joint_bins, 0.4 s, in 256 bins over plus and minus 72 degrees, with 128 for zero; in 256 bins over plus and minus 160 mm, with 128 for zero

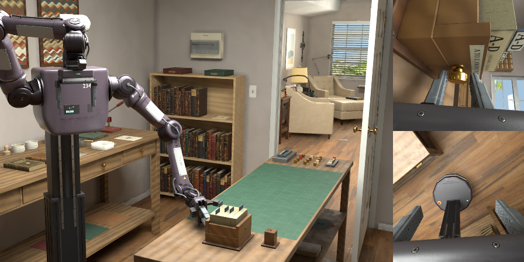R joints 156 21 -124 101 -77 57 157, 430 -111 1416, 0 0 -100, 0 -100 0, 110. L joints 16 47 -79 50 56 20 163, 521 390 909, 95 -27 -15, 10 -17 98, 33. Torso joints 927. Base. Camera 2050 -682 1650, -82 54 -19, 55 84 1

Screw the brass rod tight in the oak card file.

128 128 128 128 128 128 128 255 127 126 129 125 129 130 130 1 128 128 128 128
